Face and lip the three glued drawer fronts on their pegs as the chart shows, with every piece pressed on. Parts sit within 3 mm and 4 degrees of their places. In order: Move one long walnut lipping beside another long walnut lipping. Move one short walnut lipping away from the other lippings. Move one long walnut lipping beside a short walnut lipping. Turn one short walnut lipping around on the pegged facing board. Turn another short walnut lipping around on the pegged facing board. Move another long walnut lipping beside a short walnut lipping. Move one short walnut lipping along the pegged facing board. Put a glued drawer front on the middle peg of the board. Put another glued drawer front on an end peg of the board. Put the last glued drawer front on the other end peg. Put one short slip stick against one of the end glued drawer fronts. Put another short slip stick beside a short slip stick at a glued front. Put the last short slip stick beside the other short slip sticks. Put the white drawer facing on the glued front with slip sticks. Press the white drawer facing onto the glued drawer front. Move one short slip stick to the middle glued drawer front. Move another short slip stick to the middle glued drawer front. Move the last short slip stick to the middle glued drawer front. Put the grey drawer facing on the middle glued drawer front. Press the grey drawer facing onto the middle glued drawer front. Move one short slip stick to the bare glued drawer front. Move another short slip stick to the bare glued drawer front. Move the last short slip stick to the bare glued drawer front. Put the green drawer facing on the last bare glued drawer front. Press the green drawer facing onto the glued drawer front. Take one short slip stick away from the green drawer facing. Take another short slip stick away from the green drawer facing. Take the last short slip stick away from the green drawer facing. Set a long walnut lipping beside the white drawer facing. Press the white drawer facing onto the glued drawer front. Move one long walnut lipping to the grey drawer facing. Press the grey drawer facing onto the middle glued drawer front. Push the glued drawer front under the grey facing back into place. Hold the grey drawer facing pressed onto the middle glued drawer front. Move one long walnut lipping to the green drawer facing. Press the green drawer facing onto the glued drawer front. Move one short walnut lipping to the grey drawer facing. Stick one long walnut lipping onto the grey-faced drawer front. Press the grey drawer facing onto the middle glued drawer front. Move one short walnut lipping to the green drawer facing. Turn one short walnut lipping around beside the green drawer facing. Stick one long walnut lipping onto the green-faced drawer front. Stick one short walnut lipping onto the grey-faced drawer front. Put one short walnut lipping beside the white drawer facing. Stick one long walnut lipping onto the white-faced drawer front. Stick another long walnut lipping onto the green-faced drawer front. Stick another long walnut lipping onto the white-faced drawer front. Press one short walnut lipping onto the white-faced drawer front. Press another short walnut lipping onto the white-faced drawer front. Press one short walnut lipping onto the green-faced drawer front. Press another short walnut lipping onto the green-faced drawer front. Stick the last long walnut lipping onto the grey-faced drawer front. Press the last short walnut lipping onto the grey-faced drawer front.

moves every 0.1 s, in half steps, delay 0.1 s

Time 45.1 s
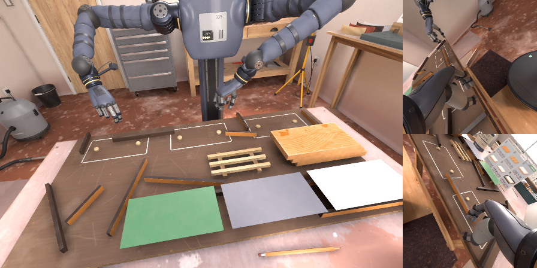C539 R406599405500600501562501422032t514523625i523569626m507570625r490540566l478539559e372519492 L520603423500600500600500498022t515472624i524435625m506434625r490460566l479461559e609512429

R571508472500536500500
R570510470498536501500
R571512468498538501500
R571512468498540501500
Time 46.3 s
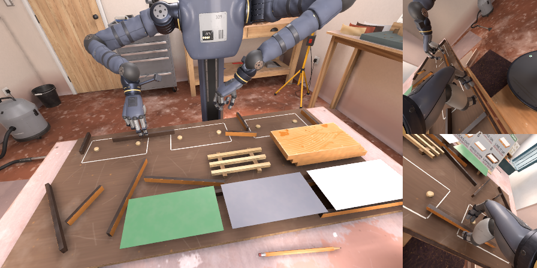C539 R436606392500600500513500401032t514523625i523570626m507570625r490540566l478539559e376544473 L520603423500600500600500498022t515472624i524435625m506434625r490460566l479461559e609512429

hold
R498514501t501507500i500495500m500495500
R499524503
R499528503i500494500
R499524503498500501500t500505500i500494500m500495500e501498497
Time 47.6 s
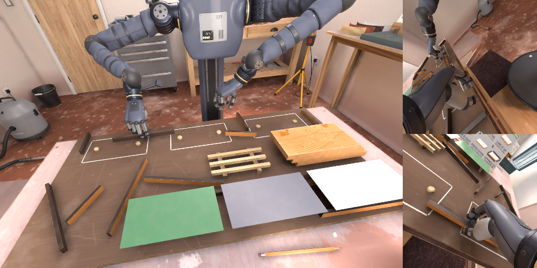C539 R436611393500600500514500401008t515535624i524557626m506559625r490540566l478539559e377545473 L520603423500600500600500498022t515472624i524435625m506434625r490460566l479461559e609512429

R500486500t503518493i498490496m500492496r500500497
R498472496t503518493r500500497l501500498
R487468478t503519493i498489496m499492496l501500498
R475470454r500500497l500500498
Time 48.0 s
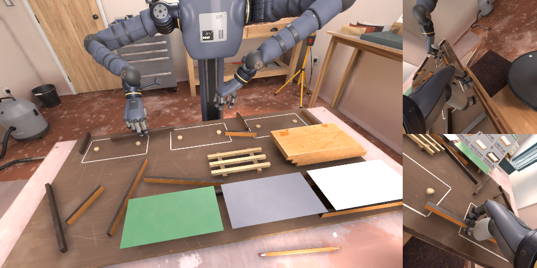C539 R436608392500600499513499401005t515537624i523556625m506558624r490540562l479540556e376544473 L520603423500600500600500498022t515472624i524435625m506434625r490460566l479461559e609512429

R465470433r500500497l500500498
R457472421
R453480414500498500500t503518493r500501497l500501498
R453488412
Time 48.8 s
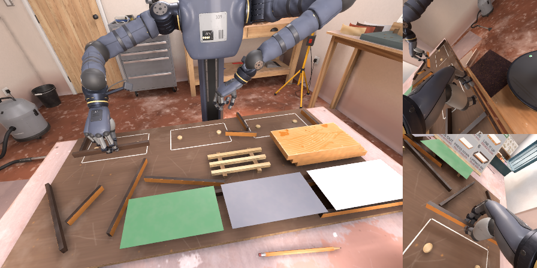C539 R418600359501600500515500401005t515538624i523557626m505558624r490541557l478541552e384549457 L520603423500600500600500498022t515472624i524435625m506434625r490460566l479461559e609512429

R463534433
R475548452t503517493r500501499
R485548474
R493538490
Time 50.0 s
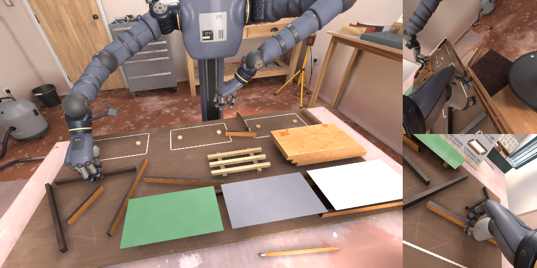C539 R409611343500600500514500401006t515536624i523557626m505558624r490543556l478542551e394556445 L520603422500600500600500504028t515475624i524431625m506432625r490460566l479461559e611514430

R500500500t500498500i500503500m500503500 L509498473500468500500e528526515
R500490500t500497500i500504500m500504500 L510498471500466500500e528522515
R500478500t500494500i500508500m500506500r500499502l500499501 L510496471500466500500
R500474500i500506500m500504501r500497503l501497503 L510496471500464500500
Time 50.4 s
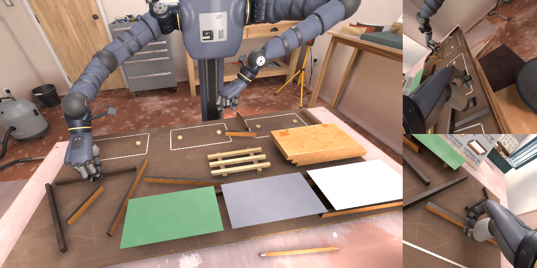C539 R409610343500600500514500401013t515534624i523560626m505562625r490542556l478542551e394555445 L522602416500600500597500526031t515476624i524430625m506430625r490460566l479461559e616519433

R500478500t501495501r500498506l501498505 L510498471498464501500
R500488500i501501500m501501501r500499504 L510500471498464501500
Rr500500503 L510500471500464500500
Rr500500502l500500502 L510500471500464500500
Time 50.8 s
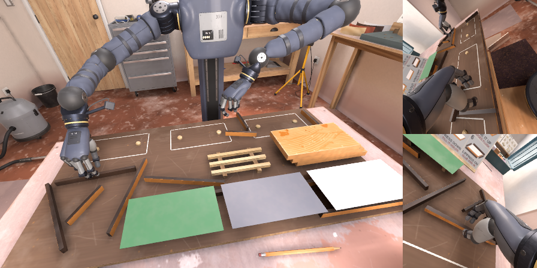C539 R409606343500600500514500401023t515528625i524566626m506565626r490540562l479539556e393554446 L524601409500600500584500554031t515476624i524430625m506430625r490460566l479461559e619525435

R500502500r500500502 L510502471500464500500
Rr500500502l500500502 L510502471500466500500
Rr500500502l500500502 L510502471499466498500e496506495
Rr500500502e496492500 L510502471499464498500e492506493
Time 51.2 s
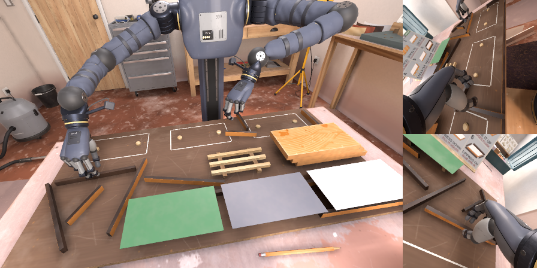C539 R409606343500600500514500401023t515528625i524566626m506565626r490540564l478539558e393554446 L527601402500600501567500574031t515476624i524430625m506430625r490460566l479461559e619529435

Rr500500502l500500502 L509502469498464501500e493508495
L510504471498464501500
L511506472500466500500
L510506471500466500500
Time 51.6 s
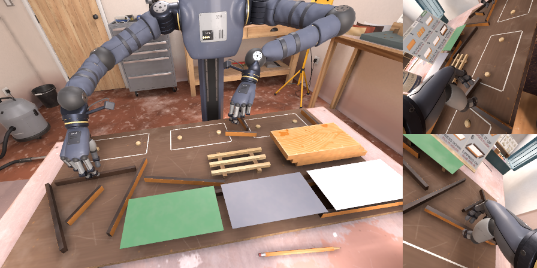C539 R409605343500600500514500401023t515528625i524566626m506565626r490540566l478539560e393553445 L529601397500600500547500588031t515476624i524430625m506430625r490460566l479461559e618531434

L509506469499464498500
L508508471499466498500
L507508474500468500500
L506518481500476500500e484508490
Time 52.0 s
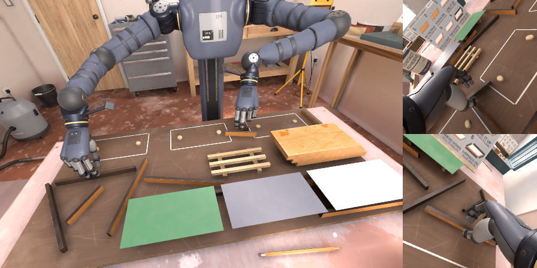C539 R409606343500600500514500401023t515528625i524566626m506565626r490540566l478539560e393553445 L531602390500600500523500597031t515476624i524430625m506430625r490460566l479461559e614534432

L505528488500486500500e488506493
L502522495500494500500e494504496
L501510497e497504499
L500504500
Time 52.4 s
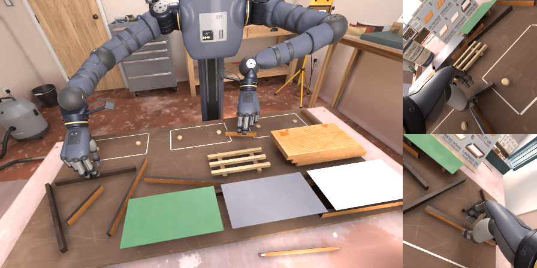C539 R409606343500600500514500401023t515528625i524566626m506565626r490540566l478539560e393553445 L532606388500600500513500599031t515476624i524430625m506430625r490460566l479461559e612536430

hold
hold
hold
L502512504499500498500t500496500i500503500m500505500
L500522504
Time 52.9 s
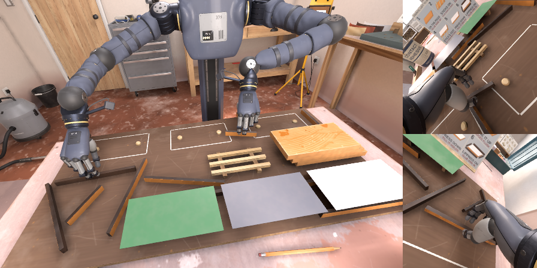C539 R409606343500600500514500401023t515528625i524566626m506565626r490540566l478539560e393553445 L532606388500600500514500599031t515476624i524430625m506430625r490460566l479461559e612537431

L499526503m500505500
L501522502500498500500t500497501i500503501m500505500
L501514502t500497501i500503501m500505500
Lt500496500i500504500m500505500
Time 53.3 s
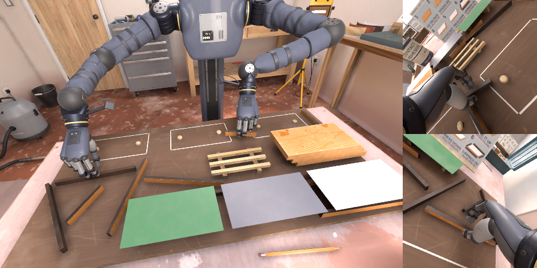C539 R409606343500600500514500401023t515528625i524566626m506565626r490540566l478539560e393553445 L532610388500600500513500599022t515472624i524433625m506436625r490460566l479461559e611540431

Lt500494500i500506500m500505500
Lt500494500i500506500m500504500
Lt500495500i500505500
Lt500499500i500502500
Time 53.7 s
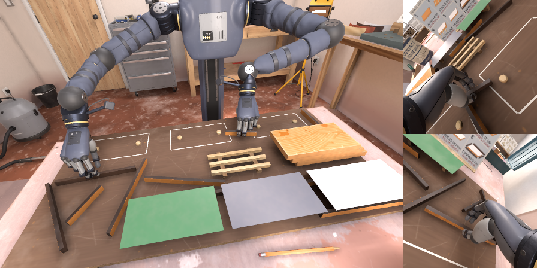C539 R409606343500600500514500401023t515528625i524566626m506565626r490540566l478539560e393553445 L532611388500600500513500599011t515466625i524439626m506442626r490460566l479461559e611540431

Lt501492497i499503499m500504498r500500499l500500499
L500500500t502485494i499506497m500508496r500500497l500500497
L500488500t502483494i499507497m500509496l501500497
L497476499500502500500t501485494i499507497r500500497
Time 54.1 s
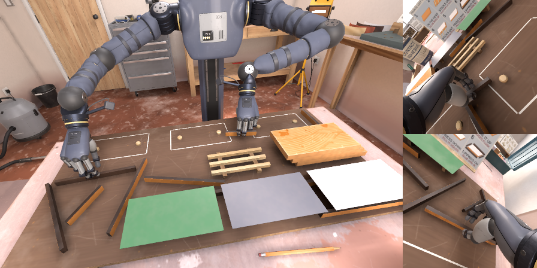C539 R409606343500600500514500401023t515528625i524566626m506565626r490540566l478539560e393553445 L532611388500600500513500599006t515463624i523442625m506443625r490460565l479461558e611540431

L481478502500510500500t501483493i498508497m499510495r500500497l501499498
L460486504500520500500t501482493i498509497l500500498e480484485
L441490507500528500500m499511495r500500497l500500498e470482479
L431492509500534500500t501482493r500500497l500500498e464484477
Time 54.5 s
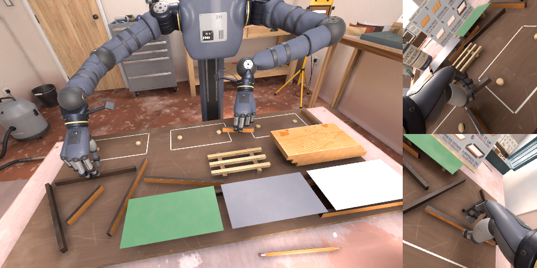C539 R409605343500600500514500401023t515528625i524566626m506565626r490540566l478539560e393553445 L526606389500600500523500597005t515463624i523442625m506444625r490460561l479461555e607537428

L428492508500536500500e463488478
L428492508500536500500r500499498l500499498e461488479
L428494508501536502500e459488480
L427496509501534502500e455488480
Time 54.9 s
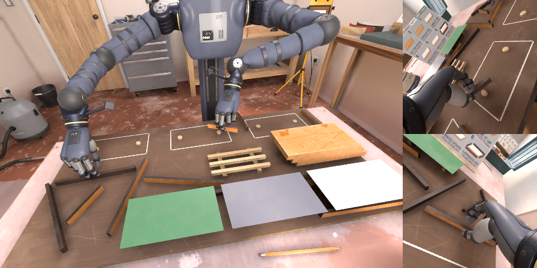C539 R409606343500600500514500401023t515528625i524566626m506565626r490540566l478539560e393553445 L512604390501600500545500589005t515463624i523442625m507444625r491460558l479460553e601535424

L428498508498534501500t501483494i499508497m499510495r499499499l500499499e455488482
L429500510498536501500e452490483
L429502510500536500500e450488484
L428504508500534500500r500499499l500499499e446492486
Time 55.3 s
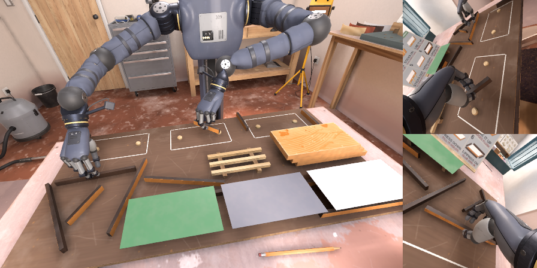C539 R409606343500600500514500401023t515528625i524566626m506565626r490540566l478539560e393553445 L496603392501600499567500574005t515463624i524442625m507444625r490459557l478459552e590533420

L428504508501534502500e443492488
L428504508501536502500t500484494i499507498m498509495r500499499e439490490
L428506508498536501500i499506498r500499499e438494492
L428508508498534501500t500485495e440500496
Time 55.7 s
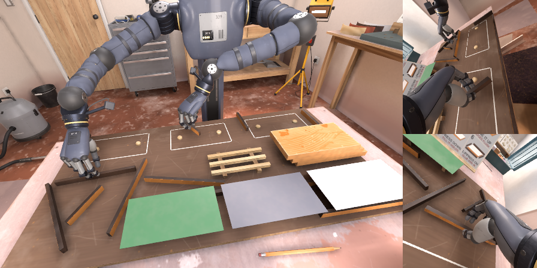C539 R409606343500600500514500401023t515528625i524566626m506565626r490540566l478539560e393553445 L478604394500600500586500550005t515463624i524442625m506444625r490458556l478458551e573532417

L429512510501534502500m500509496e439506498
L431514509501534502500e439526503
L436514506500532500500e446544508
L445514507498528501500e452552512
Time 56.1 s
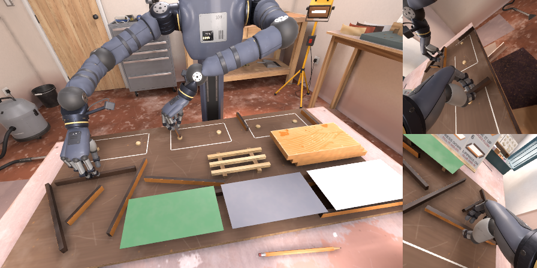C539 R409606343500600500514500401023t515528625i524566626m506565626r490540566l478539560e393553445 L465606396500600500595500530005t515463624i524442625m506444625r490457556l478458551e563535417

L465522506498518501500e469550513
L483526502498510501500e484544512
L496522500t501486495m499508496e495532509
Li499505498e500518504
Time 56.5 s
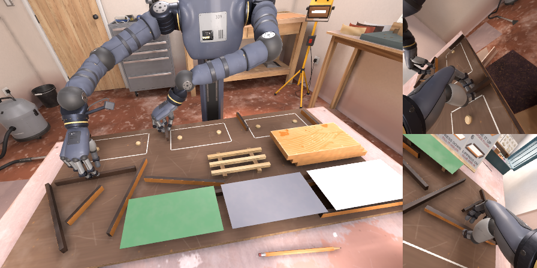C539 R409606343500600500514500401023t515528625i524566626m506565626r490540566l478539560e393553445 L456611397500600500599500515005t515463624i524442625m507444625r490457556l478458551e555548420

Lt500487495
hold
L500502500
Lt501484495i499507498m499509496
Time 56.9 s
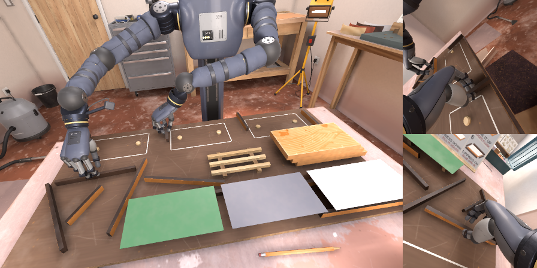C539 R409606343500600500514500401023t515528625i524566626m506565626r490540566l478539560e393553445 L456611397500600499599500515005t515463624i524442625m506444625r490457556l478458551e555549420

Lt501487496i499505498m499507496
Lt500496499i500502500m500503499
Lt500501500i500499500m501499500
Lt500502500i500498500m501498500
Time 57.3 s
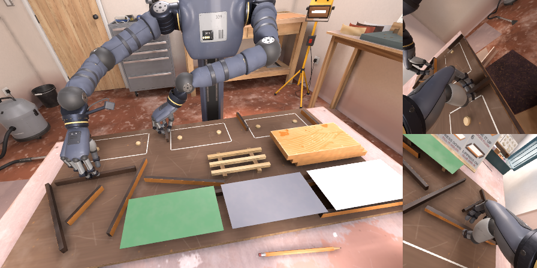C539 R409606343500600500514500401023t515528625i524566626m506565626r490540566l478539560e393553445 L456611397500600499599500515006t515464624i524442625m506444625r490457556l478458551e555549420

Lt500503500i500496500m500496500
Lt500504500i500495500m500496500
Lt500506500i500495500m500493500r500500503l500502504
Lm500494500r500501503l500501503
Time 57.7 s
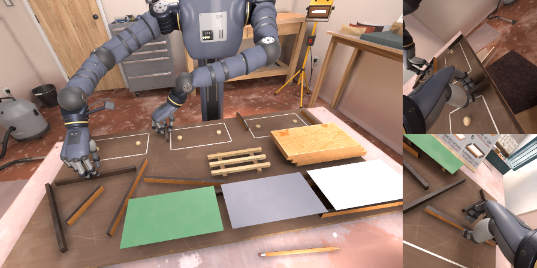C539 R409606343500600500514500401023t515528625i524566626m506565626r490540566l478539560e393553445 L456611397500600499599500515014t515468624i524438625m506439625r490457556l478458551e555549420

Li500498500r500502507l501502506
Lr500501504l500500503
Lt500501500l500500503
Lr500500502l500500502
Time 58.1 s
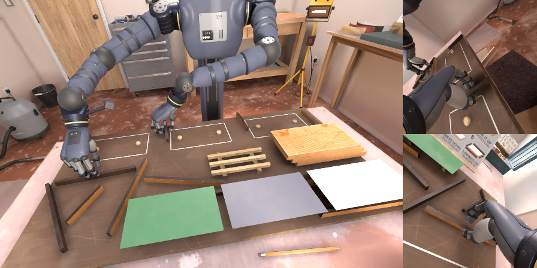C539 R409606343500600500514500401023t515528625i524566626m506565626r490540566l478539560e393553445 L456611397500600499599500515022t515472624i524435625m506434625r490459562l478460556e555549420

L500500500
L500486500r500500502e502502499
L500470500r500500502l501500501e506502499
L500460500e507492496
L500456500e505478493
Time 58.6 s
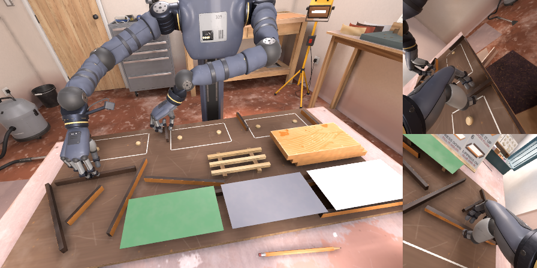C539 R409606343500600500514500401023t515528625i524566626m506565626r490540566l478539560e393553445 L456608397500600499599500515023t515472624i524435625m506434625r490459564l478460558e556549420

L500460500r500501501l500501501
L501468502
L500482500
L502494499
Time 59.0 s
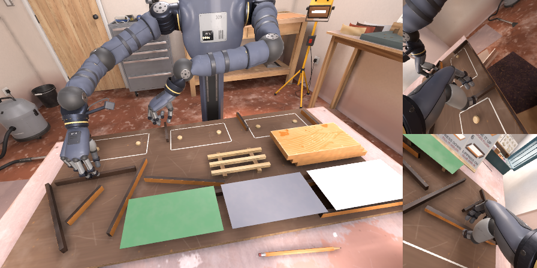C539 R409606343500600500514500401023t515528625i524566626m506565626r490540566l478539560e393553445 L456599397500600499599500515023t515472624i524435625m506434625r490460566l479461559e557545419

hold
hold
Li500499500
Lt500507502i500489501m500496501r500500501
Lt498528501i500470499m500478500r499498515l501501505
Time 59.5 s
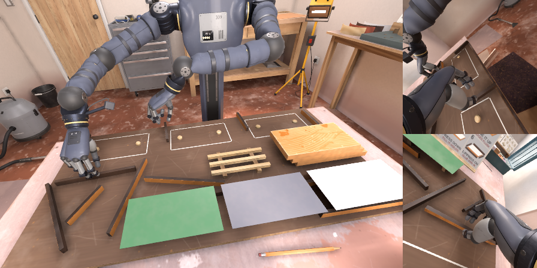C539 R409606343500600500514500401023t515528625i524566626m506565626r490540566l478539560e393553445 L456598397500600499599500515023t515472624i524435625m506434625r490460566l478461560e557545419

Lt498547494i499453492m499460496r497476541l499493530
Lt500553483i498450483m498447486r496434545l494459545
Lt500539482i497466485m498456483r497414523l489422525
Lt501521485i498482489r500432500l491421496
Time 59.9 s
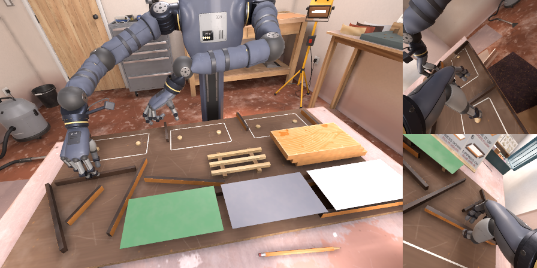C539 R409606343500600500514500401023t515528625i524566626m506565626r490540566l478539560e393553445 L456598397500600499599500515096t513515621i523390619m506396622r488439606l478455590e557545419

Lt501508493i499492494r502472492l494451480
Lt501503497r501489494l500483486
L504502500t501497504i500504504m500505504r500502503l503501501
L525498492500492500500t500496504i500505504
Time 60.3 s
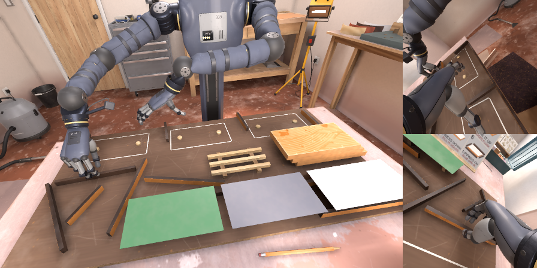C539 R409606343500600500514500401023t515528625i524566626m506565626r490540566l478539560e393553445 L456598397500600499599500515096t515536607i521371607m504370609r488374607l468377586e557545419

L550494484500480500500t500496504i500505504m500505504
L579488475500472500500t500496503i500501501m499500500
L597486471500466500500t500496502i500502502m499500500r500501501
L605484469500462500500t500499500i500502502m500502501e595478503
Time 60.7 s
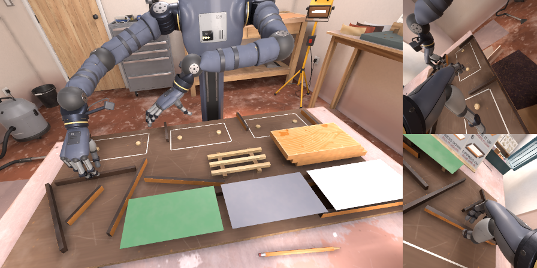C539 R409606343500600500514500401023t515528625i524566626m506565626r490540566l478539560e393553445 L466596394500600499596500527096t515532611i521376611m504376613r487376610l471381590e567544418

L605486469502462499500t500499500i500502501m500501501e591478509
L605488469502462499500t500493504i500505502m500503501e588482515
L605490469500462500500t500499501i500501501m500499500e583486520
L605494469500464500500t500496502i500504502m500501500
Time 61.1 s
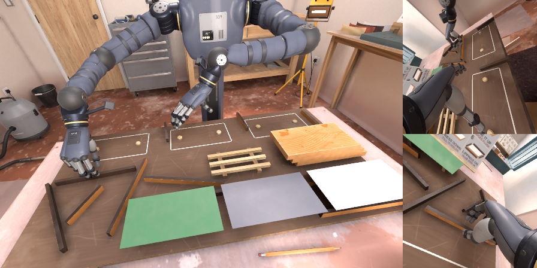C539 R409605343500600500514500401023t515528625i524566626m506565626r490540566l478539560e393553445 L489593387500600499584500554096t515529613i521378613m504377614r487377611l471381590e588540420

L605496469502464499500t500492504i500506503m500503501
L605498469502462499500t500502499i500499500m501500500
L605500469501462497500t500499501i500499500m500500501
L603500470499462498500t500496502i500501501m500501501e558486532
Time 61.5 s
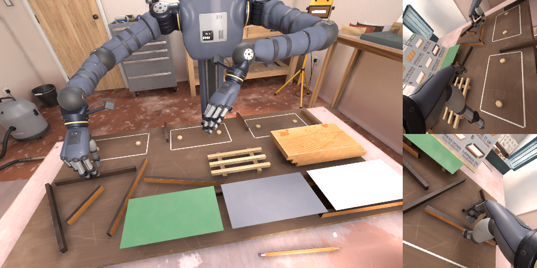C539 R409606343500600500514500401023t515528625i524566626m506565626r490540566l478539560e393553445 L512591380499600500566501576096t515522617i521383616m504379614r487377611l471381590e604540427

L605498469500462500500t500504497i500497498m500500501
L605500469500462500500t500505497m500499500
L605504469502462499500t500507496
L605506469501462497500
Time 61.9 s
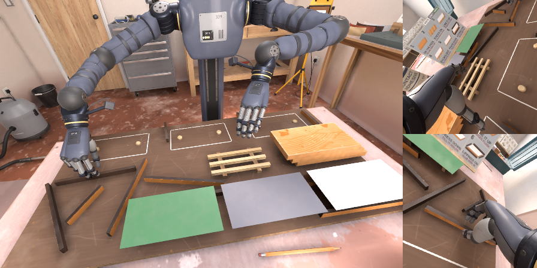C539 R409606343500600500514500401023t515528625i524566626m506565626r490540566l478539560e393553445 L538591373500600500538500593096t515527614i521378614m504377615r487377611l471381590e619538437

L604508467499462498500e537488531
L604510467500462500500
L605512469500464500500
L603514470499464498500
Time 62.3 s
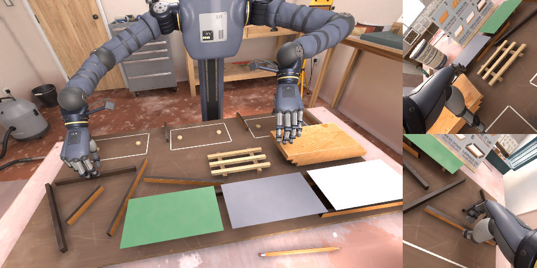C539 R409606343500600500514500401023t515528625i524566626m506565626r490540566l478539560e393553445 L561592365500600500510500600096t515529613i521378613m504377615r487377611l471381590e626538443

L597514471499464498500
L570522479500474500500
L541530489500486500500
L520524495499494498500
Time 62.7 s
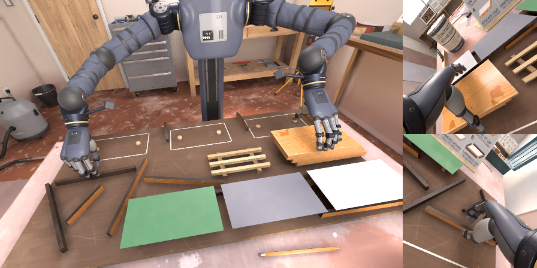C539 R409605343500600500514500401023t515528625i524566626m506565626r490540566l478539560e393553445 L578595360500600500488500599096t515529613i521378613m504377615r487377611l471381590e629539446

hold
L500502500500498500500
hold
L500502500500500500500
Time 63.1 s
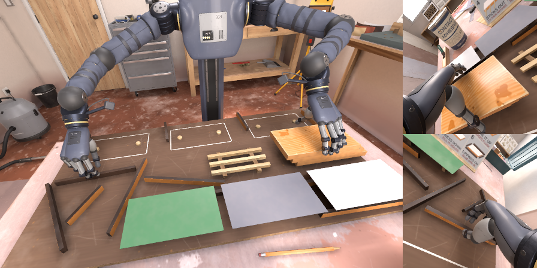C539 R409606343500600500514500401023t515528625i524566626m506565626r490540566l478539560e393553445 L581598360500600500485500599096t515529613i521378613m504377615r487377611l471381590e629540446

hold
L500506500t500496502i500504503m500505503r500505504l501504504
L500518500t500489507i500512508m500512508r500513508l501512510
L500528500t500489507i500512508m500512508r500513508e500500500
L500522500i500512508m500512508r500513507l500511508
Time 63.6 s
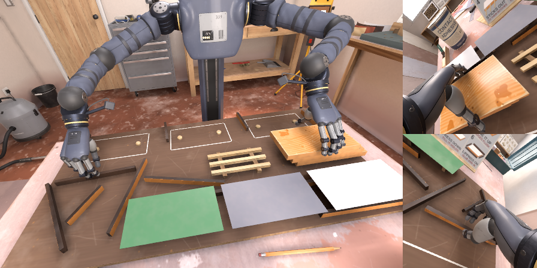C539 R409606343500600500514500401023t515528625i524566626m506565626r490540566l478539560e393553445 L581600360500600500485500599096t515523617i521384618m504384620r487384617l472388597e628540446

Lt500501500i500503502m500512504r500502501l500509506
Lt501496501i500506502m500501499r500501500l500502502
Lt501484505i500512503m500502498r500503501
Lt502473507i499516504m500504499r500504501
